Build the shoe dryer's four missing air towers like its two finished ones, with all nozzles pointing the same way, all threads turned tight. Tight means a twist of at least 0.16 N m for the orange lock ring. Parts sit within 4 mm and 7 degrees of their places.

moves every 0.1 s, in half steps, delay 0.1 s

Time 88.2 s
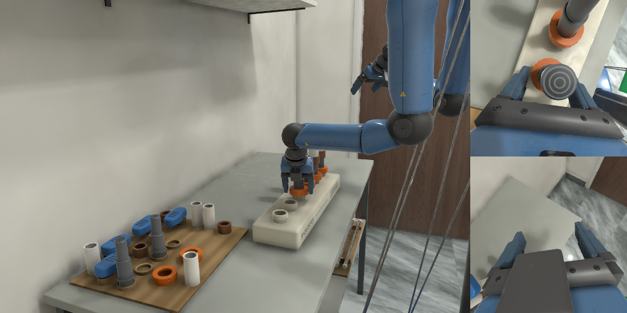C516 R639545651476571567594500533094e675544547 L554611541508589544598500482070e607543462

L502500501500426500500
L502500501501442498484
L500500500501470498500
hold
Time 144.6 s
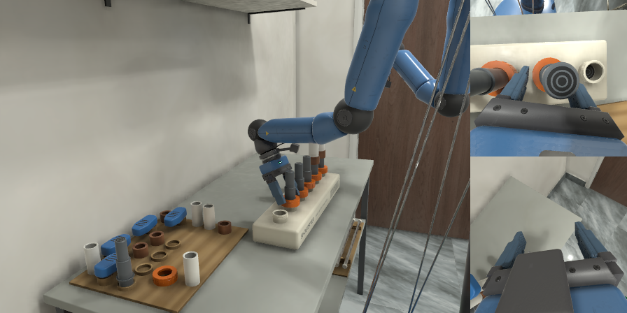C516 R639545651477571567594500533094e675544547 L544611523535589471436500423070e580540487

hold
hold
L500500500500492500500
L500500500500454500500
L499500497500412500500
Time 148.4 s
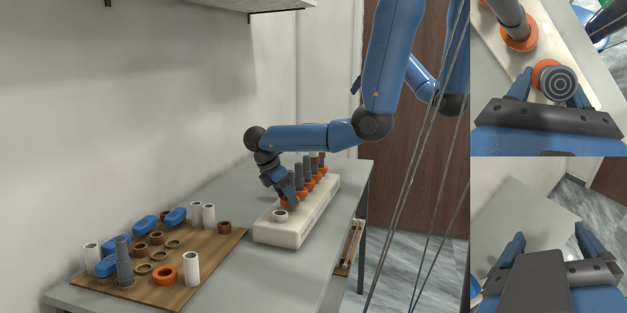C516 R639544651476571567594500533094e675544547 L544612522544589511526500403058e586543476

L499500506502610501500
L499500506502606501512
L499500506502572501500
L499500506502528501500
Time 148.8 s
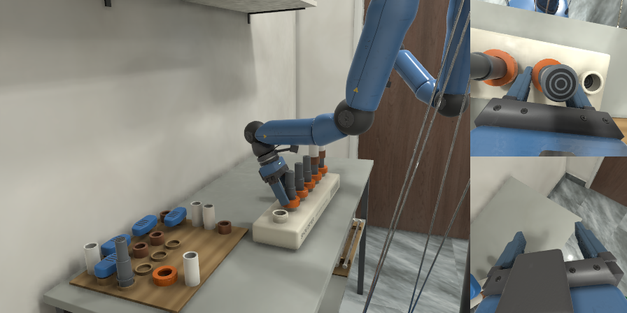C516 R639545651477571567594500533094e675544547 L544612522541589479454500411058e580541486

hold
L498500499500496500500
L499500497500470500500
L499500497500436500500
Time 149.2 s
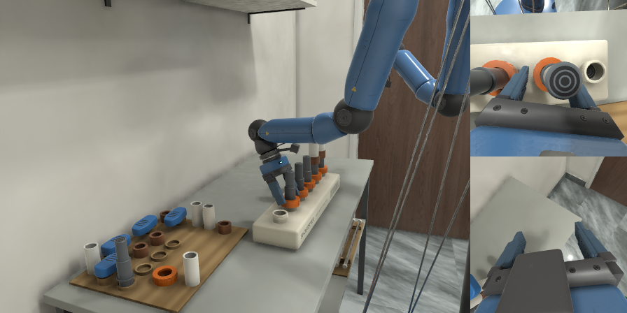C516 R639545651477571567594500533094e675544547 L544612523535589471437500423070e580540487

L499500497500418500500
L501500498500416500500
L501500498500416500500
L501498498500418500484
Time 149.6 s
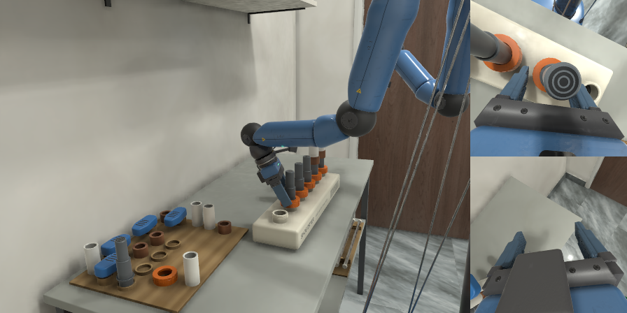C516 R639545651476571567594500533094e675544547 L543612522545589494487500401070e581542482

L501498498500444500500
L501500498500478500500
hold
hold
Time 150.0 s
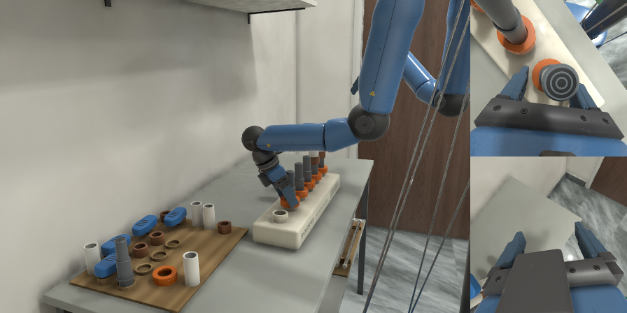C516 R639544651476571567594500533094e675544547 L544612522544589513528500404070e586543476

hold
L499500502499502502500
L498500504499530502500
L498500504500564500500
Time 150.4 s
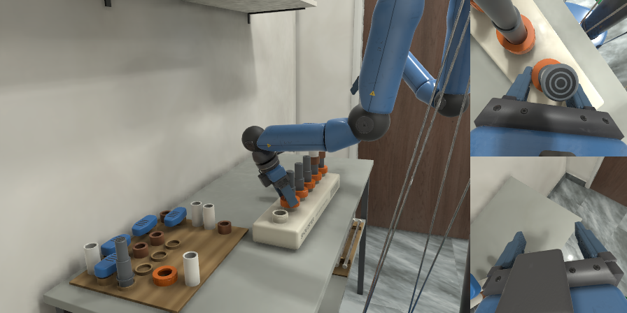C516 R639544651476571567594500533094e675544547 L544612522544589513528500404059e586543476

L498500504500582500500
L500500504500586500500
L500500504500586500500
L500500504500584500511
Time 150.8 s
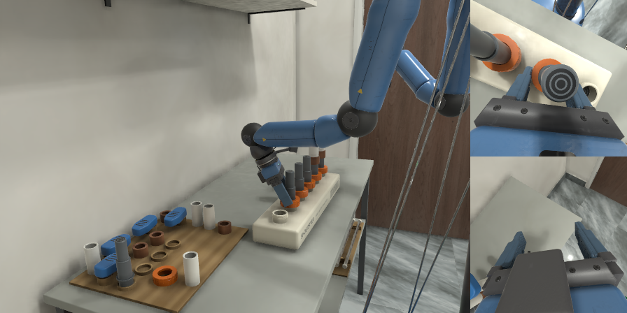C516 R639544651476571567594500533094e675544547 L544612522545589491481499402059e580541483

L499500506502558501500
hold
L500500504500504500500
L499500502
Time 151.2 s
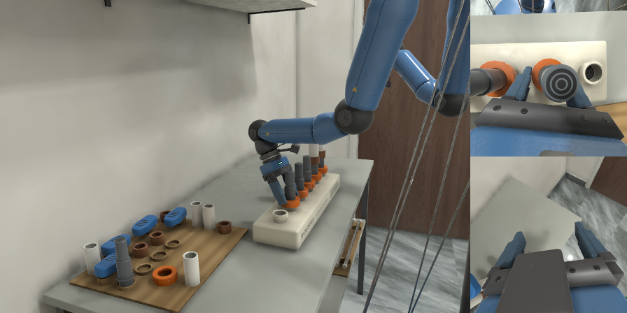C516 R639544651476571567594500533094e675544547 L544612522535589471436500423067e580541486

hold
L500498500502498501500
L501500498502462501500
L500500496500416500500
